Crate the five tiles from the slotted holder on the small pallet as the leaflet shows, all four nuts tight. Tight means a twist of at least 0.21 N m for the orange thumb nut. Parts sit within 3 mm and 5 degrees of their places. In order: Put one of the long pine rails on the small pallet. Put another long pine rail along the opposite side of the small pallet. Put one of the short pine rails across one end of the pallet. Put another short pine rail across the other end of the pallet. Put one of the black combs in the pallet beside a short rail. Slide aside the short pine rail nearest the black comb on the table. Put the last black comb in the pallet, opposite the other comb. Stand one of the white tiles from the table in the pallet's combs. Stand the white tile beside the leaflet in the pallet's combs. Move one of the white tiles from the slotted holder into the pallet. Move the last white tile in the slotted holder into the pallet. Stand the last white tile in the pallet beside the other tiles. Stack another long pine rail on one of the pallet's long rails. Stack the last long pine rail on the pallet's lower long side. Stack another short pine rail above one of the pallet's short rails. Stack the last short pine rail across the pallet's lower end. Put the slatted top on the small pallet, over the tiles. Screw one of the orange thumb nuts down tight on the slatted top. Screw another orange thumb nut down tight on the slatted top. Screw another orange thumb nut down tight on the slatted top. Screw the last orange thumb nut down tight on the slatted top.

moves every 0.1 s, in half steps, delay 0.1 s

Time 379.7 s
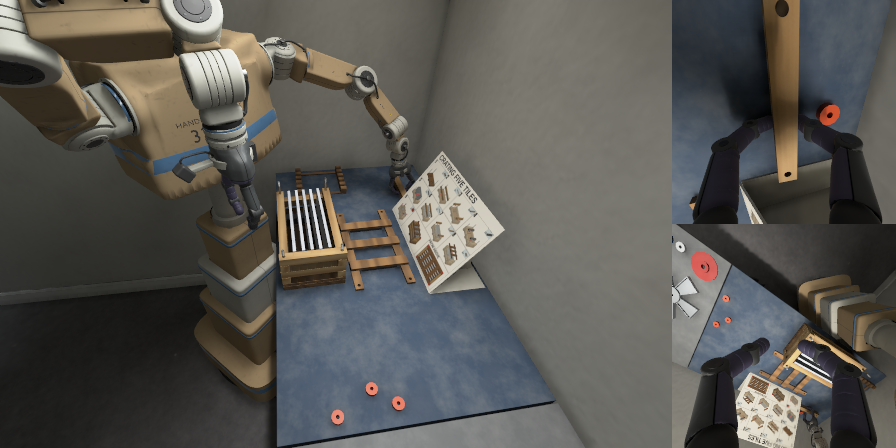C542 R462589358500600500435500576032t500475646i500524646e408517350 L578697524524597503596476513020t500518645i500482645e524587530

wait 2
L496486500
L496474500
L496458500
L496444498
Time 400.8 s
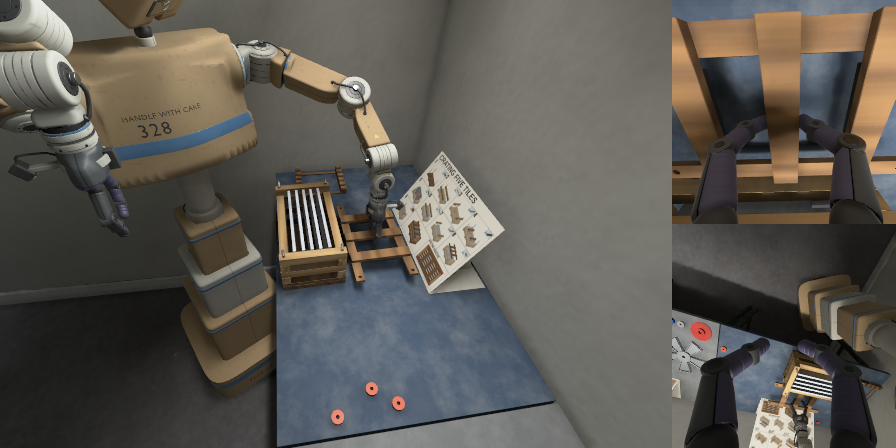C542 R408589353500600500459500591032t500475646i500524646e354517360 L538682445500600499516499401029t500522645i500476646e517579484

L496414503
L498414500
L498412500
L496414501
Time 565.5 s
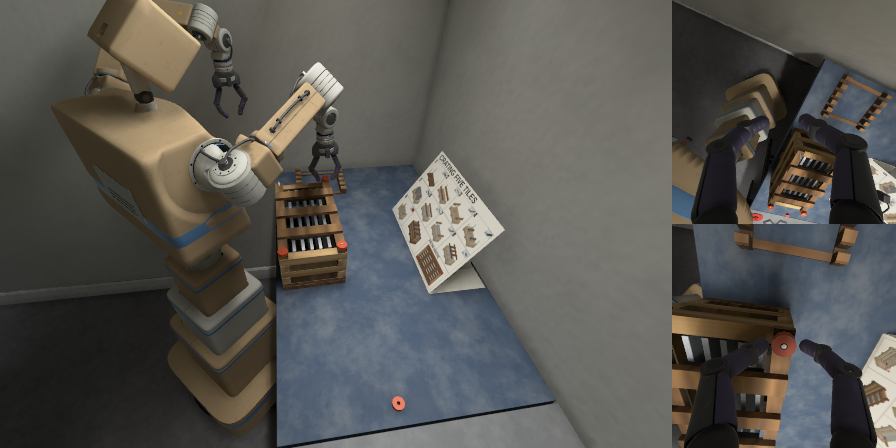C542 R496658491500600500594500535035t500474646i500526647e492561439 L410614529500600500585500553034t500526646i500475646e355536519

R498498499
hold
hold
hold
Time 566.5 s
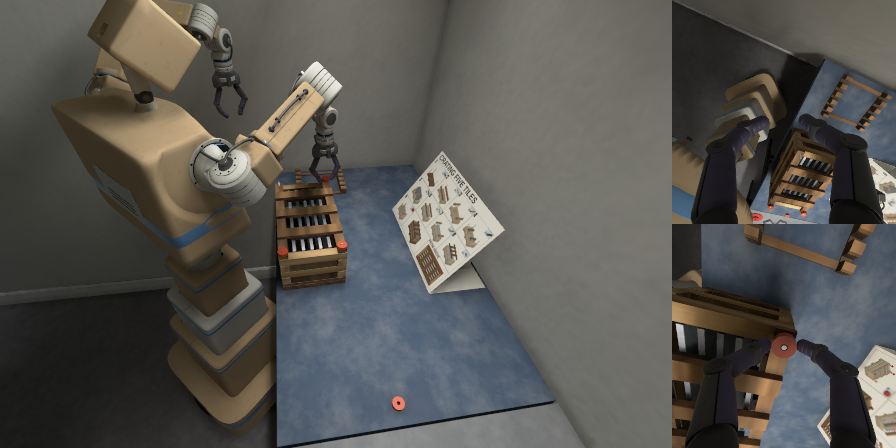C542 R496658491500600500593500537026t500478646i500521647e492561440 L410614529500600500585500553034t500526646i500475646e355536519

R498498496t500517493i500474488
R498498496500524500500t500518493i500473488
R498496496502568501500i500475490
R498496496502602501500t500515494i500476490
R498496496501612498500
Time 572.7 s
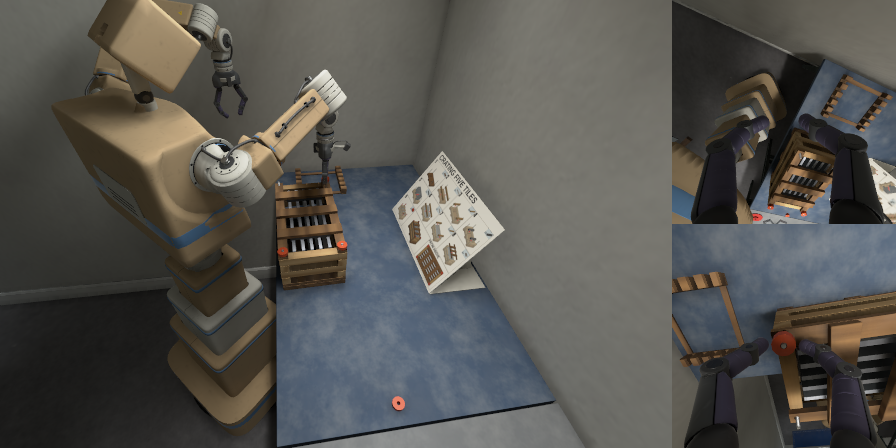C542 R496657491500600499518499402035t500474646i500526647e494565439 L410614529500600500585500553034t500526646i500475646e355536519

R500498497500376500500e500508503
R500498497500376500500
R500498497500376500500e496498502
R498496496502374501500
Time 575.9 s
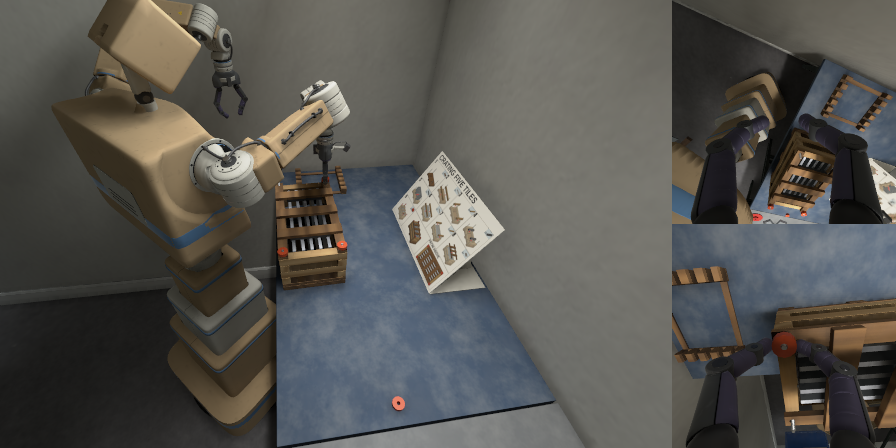C542 R495659491500600500482500402024t500479646i500520646e497572439 L410614529500600500585500553034t500526646i500475646e355536519

R500496494498616499500t500510496i500484494e492498506
R500498494500616500500t500509497i500485495e492500506
R498498496500614500500
R500496494500616500500e497504503
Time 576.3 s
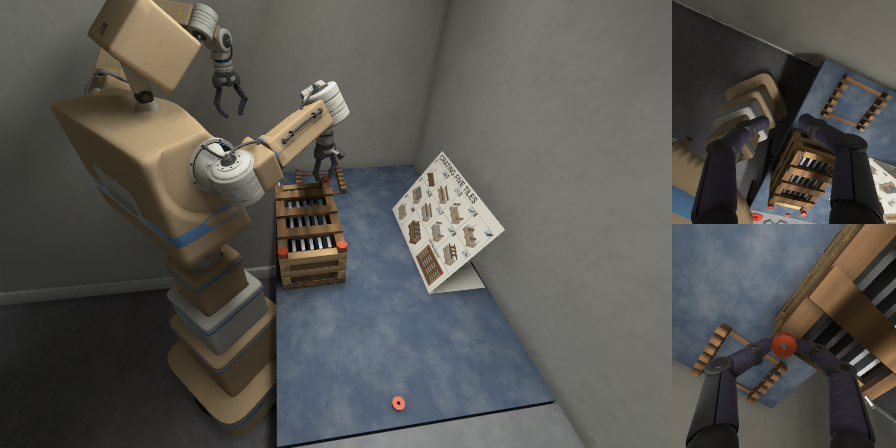C542 R495659491500600500416500446024t500479646i500520646e497572439 L410615530500600500585500553034t500526646i500475646e355536519

R500498494500614500500e496502505
R500496494500616500500e495496503
R498498496500614500500e496498502
R498498496500616500500t500508497i500487495
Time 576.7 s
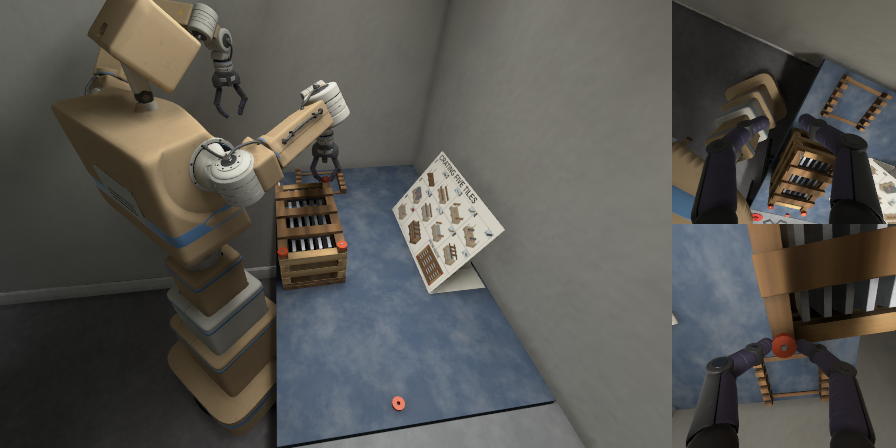C542 R496659491500600500403500524024t500480646i500520647e497571439 L410614529500600500585500553034t500526646i500475646e355536519

R500496497500616500500i500487496e497504503
R500498497502614501500e500500500
R498496496500614500500e500502500
R498496496500614500500e497504503
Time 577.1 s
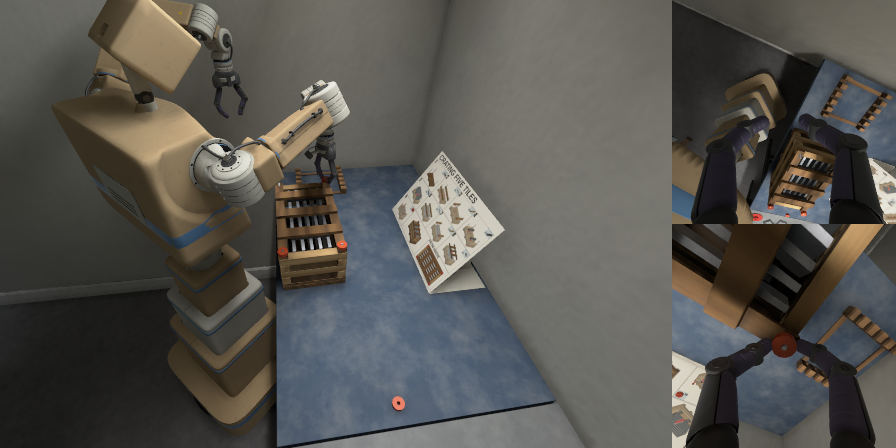C542 R496659491500600500451500587024t500480646i500520647e497572439 L410614529500600500585500553034t500526646i500475646e355536519

R500498497500616500500e499504502
R500496497500616500500e500502500
R498496496500616500500e499502502
R498496496500592500500
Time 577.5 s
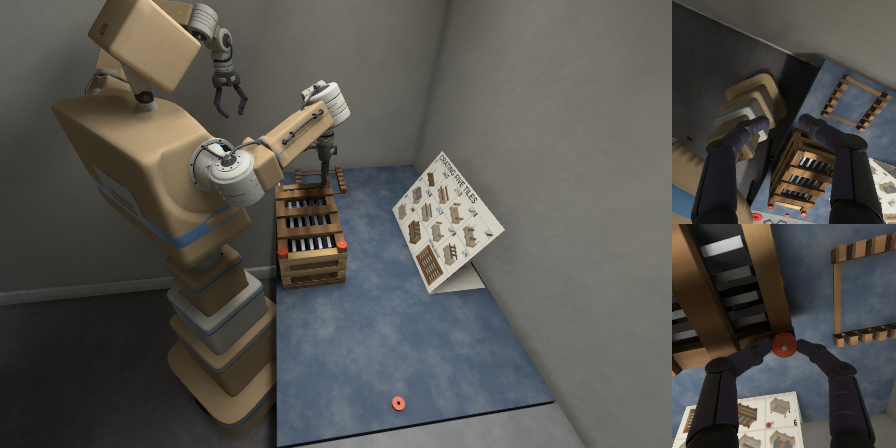C542 R496659491500600500531500595024t500480646i500520647e497572439 L410614529500600500585500553034t500526646i500475646e355536519

R498496496501548498500
hold
hold
hold
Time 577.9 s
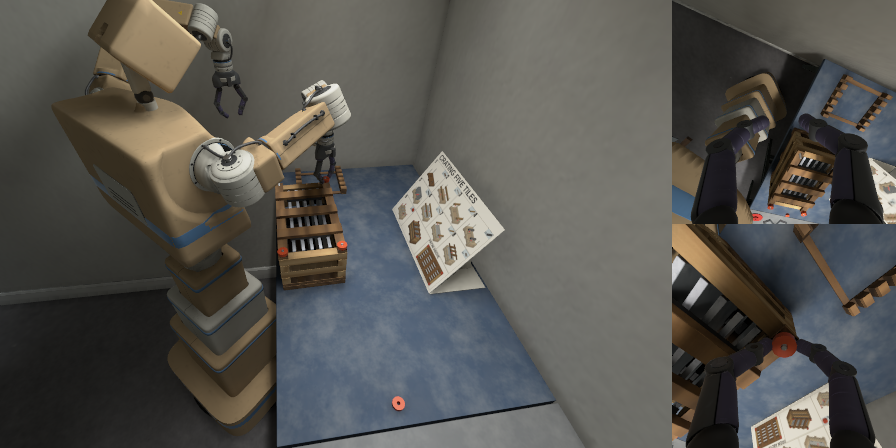C542 R495659491500600500559499581024t500480645i500520647e498572439 L410614529500600500585500553034t500526646i500475646e355536519

Rt500503499i500494498
Rt500501500i500499500
Rt500498500i500502500
Rt500498500i500502500
R500498497
hold
R498496499499474502500t500497500i500504500
R498492499499426502500
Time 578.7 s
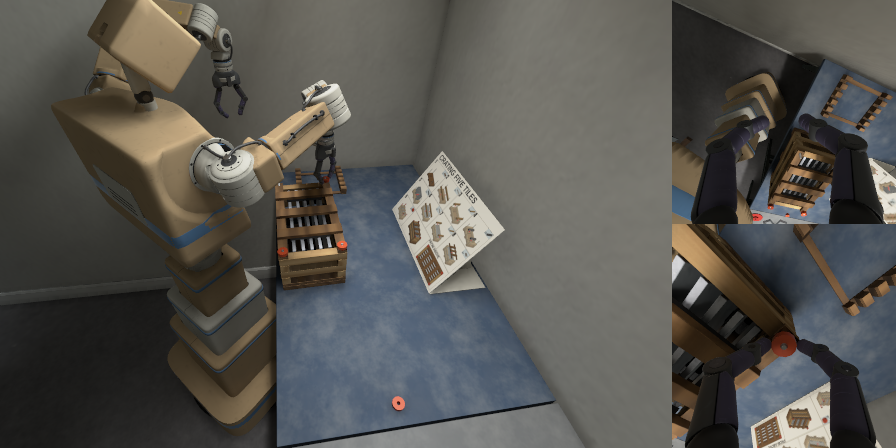C542 R496659491500600500554500584030t500476646i500524647e497572439 L410614529500600500585500553034t500526646i500475646e355536519

R498490499500390500500i500503500
R498492496500376500500t500499500e485474503
R498496496500376500500t500499500e483474504
R498498496500374500500
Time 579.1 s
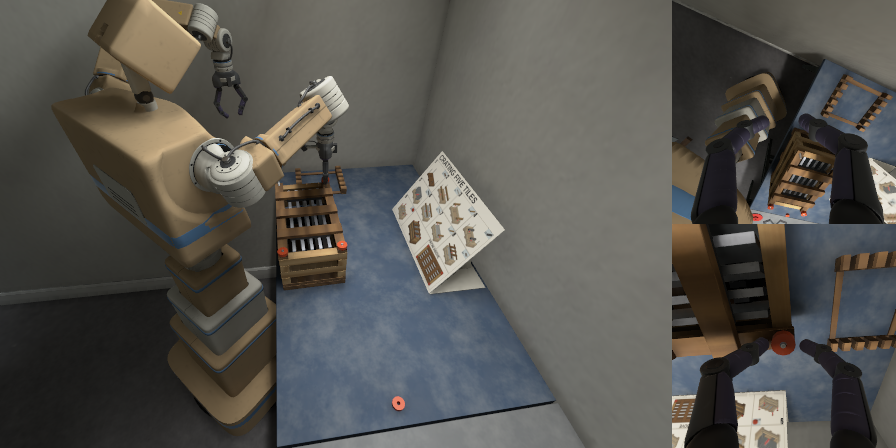C542 R496658491500600500476500597035t500474646i500526647e495567439 L410614529500600500585500553034t500526646i500475646e355536519

R500496497500374500500e493498505
R498498496500374500500
R498498496500376500500e496504505
R498498496500376500500e496502505
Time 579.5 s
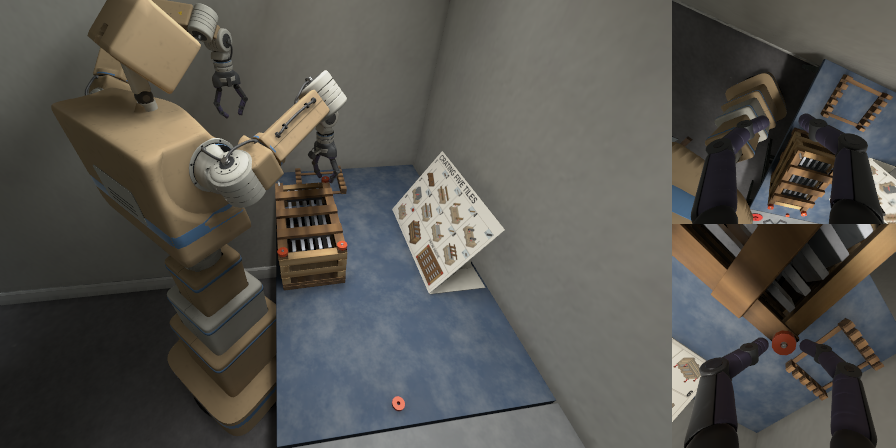C542 R495658491500600500409500542036t500474646i500526647e494565439 L410614529500600500585500553034t500526646i500475646e355536519

R500498497500378500500e498508506
R500498497500374500500e496504505
R500498497500374500500e495500503
R498496496500374500500e496502505
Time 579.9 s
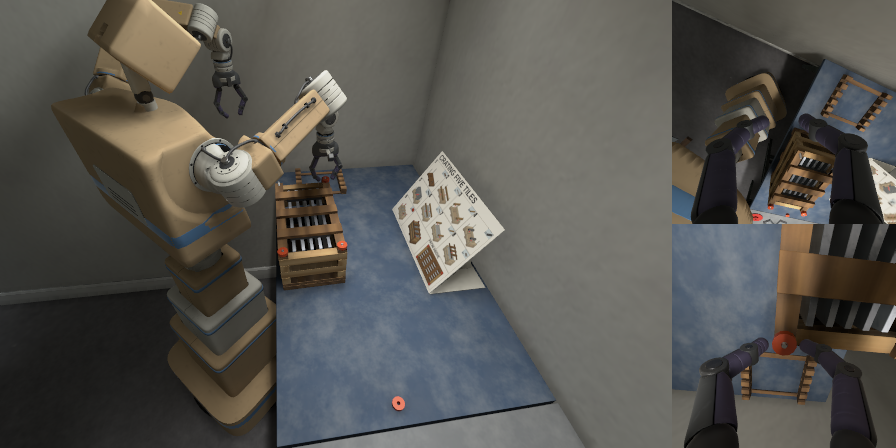C542 R496658491500600500410500457036t500474646i500526647e494565439 L410614529500600500585500553034t500526646i500475646e355536519

R498496496500376500500e497502503
R500498497500378500500e499504502
R500498497500374500500e497504503
R498496499500376500500e499504502
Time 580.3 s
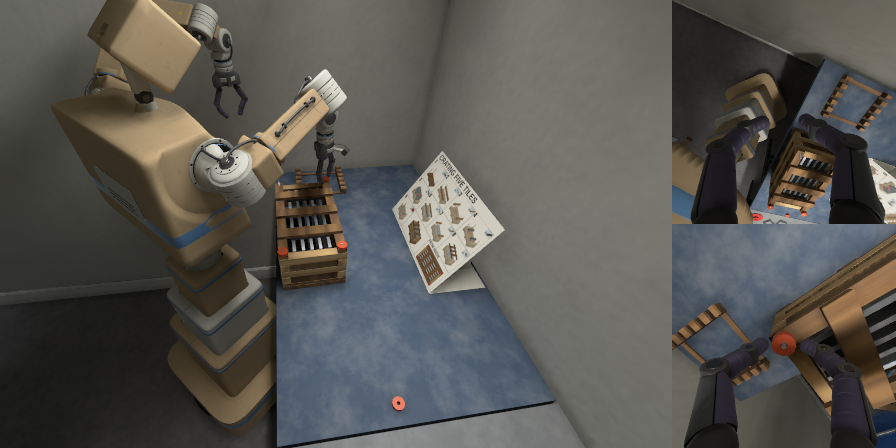C542 R496658491500600500475500403036t500474646i500526647e494565439 L410614529500600500585500553034t500526646i500475646e355536519

R498496496500374500500e499502502
R498498496500378500500e499504502
R500498497500376500500e499504502
R500498497502378501500e500506503
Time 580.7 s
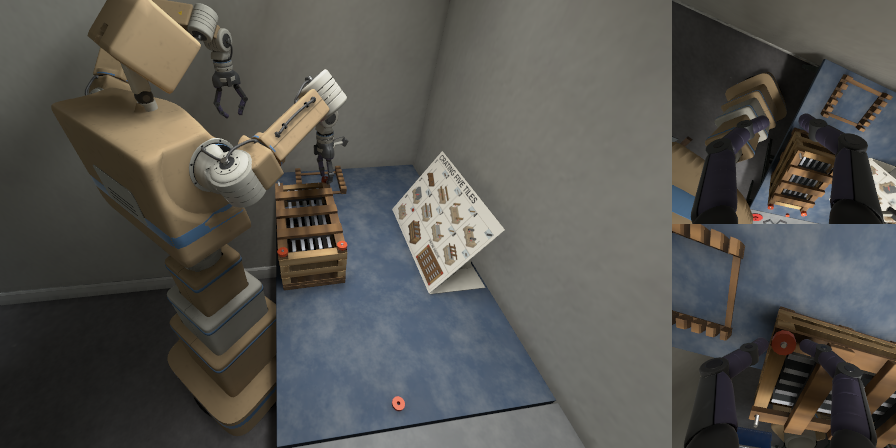C542 R496658491500600500559500419036t500474646i500526647e494565439 L410614529500600500585500553034t500526646i500475646e355536519

R500498497502376501500e500506503
R498498496500374500500
R498500496500376500500
R498502499500376500500
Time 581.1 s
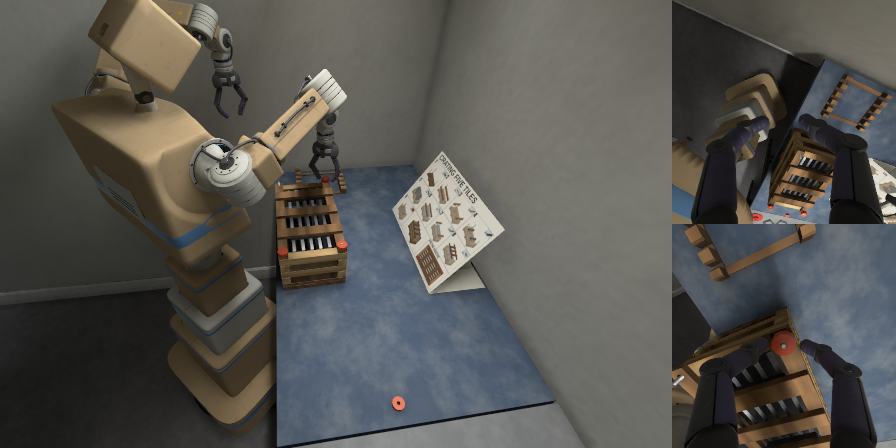C542 R496658491500600500600500495036t500474646i500526647e493564439 L410614529500600500585500553034t500526646i500475646e355536519

R498504496502402501500
R500502497502450501500
hold
hold
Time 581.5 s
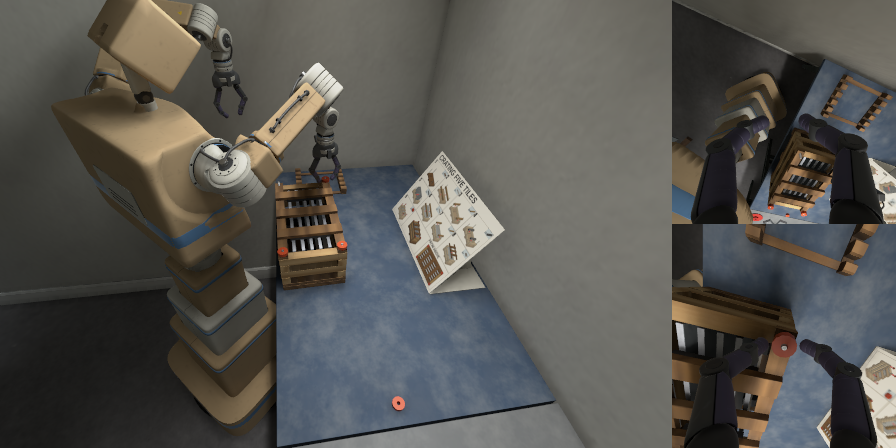C542 R496659491499600500592501538036t500474646i500526647e492562439 L410614529500600500585500553034t500526646i500475646e355536519

hold
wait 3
Rt500504500i500494499
R498498496
Rt500504500i500494500
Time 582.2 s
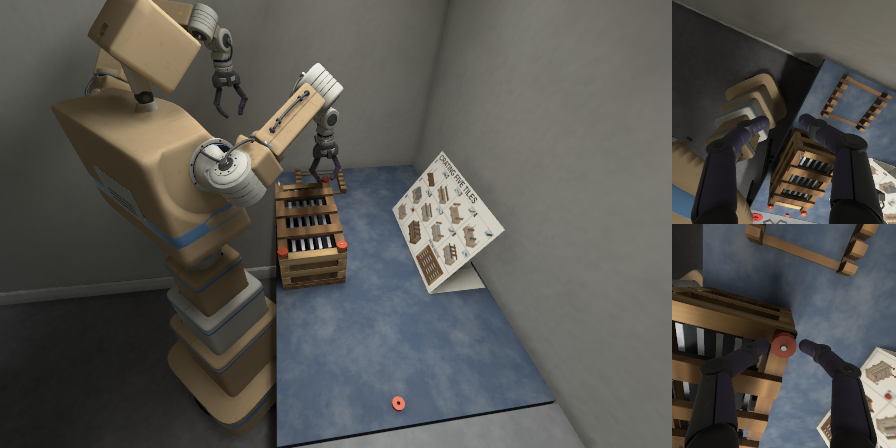C542 R496659491499600500593501538029t500476646i500523646e492562439 L410614529500600500585500553034t500526646i500475646e355536519

Rt500504500i500495500
Rt500504500i500501500
Rt500505498i500492497
Rt500515494i500476490
Rt500524489i500463481
R500496497500522500500t500526488i500461479
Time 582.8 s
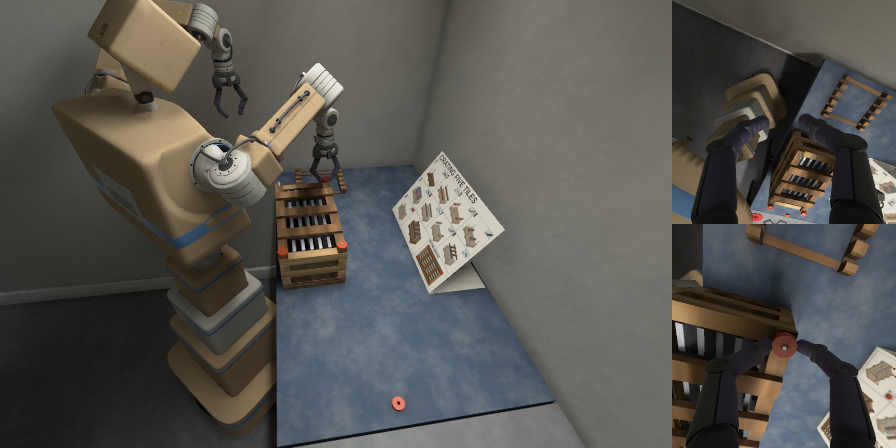C542 R496659491499600500593501538023t500480645i500520646e492562439 L410614529500600500585500553034t500526646i500475646e355536519

R498496496500562500500i500462479
R498496496500594500500t500526487
R498496496498608499500
R498496496498608499500
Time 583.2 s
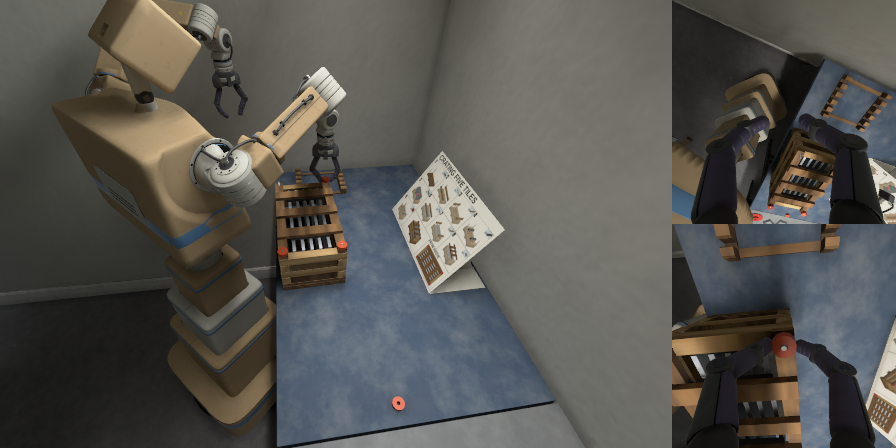C542 R495659491499600500599501483022t500481645i500519646e494565439 L410614529500600500585500553034t500526646i500475646e355536519

R500496497498606499500
R500496497500606500500
R498496496500606500500
R498496496500606500500
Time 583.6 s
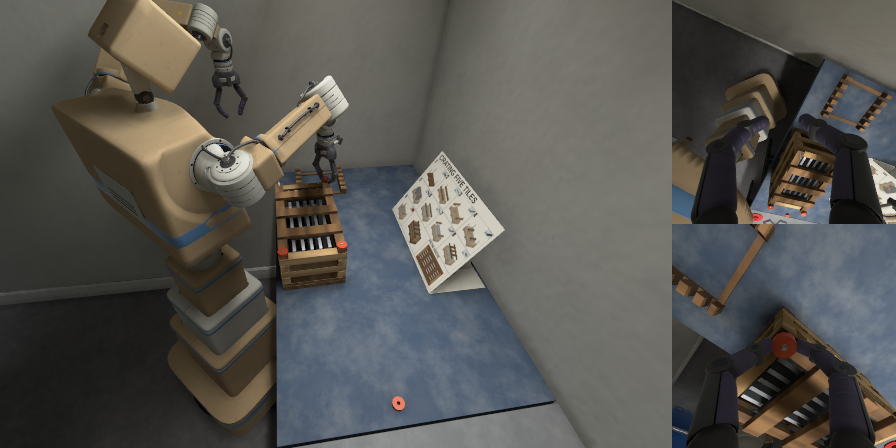C542 R495659491499600500560500420022t500481645i500519646e496570439 L410614529500600500585500553034t500526646i500475646e355536519

R498496496500608500500
R498494496500586500500
R498496496500544500500
hold
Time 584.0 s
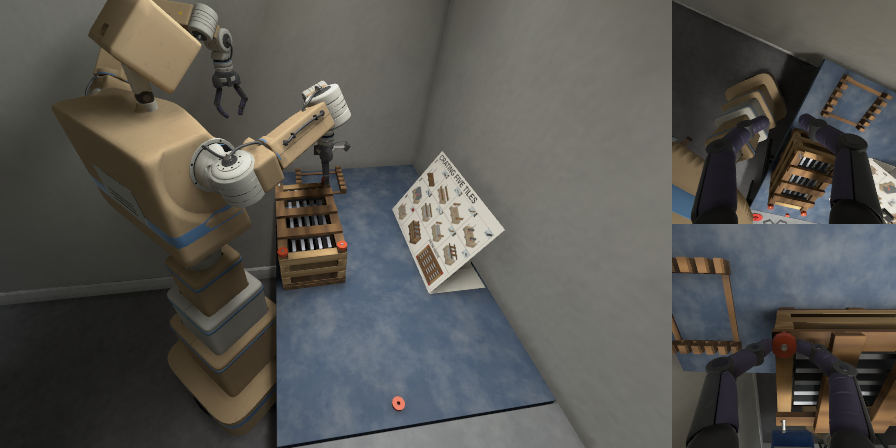C542 R496659491499600500507500400022t500481645i500519646e498573439 L410614529500600500585500553034t500526646i500475646e355536519

hold
hold
hold
R498494496500542500500e489490506
R498494496500584500500
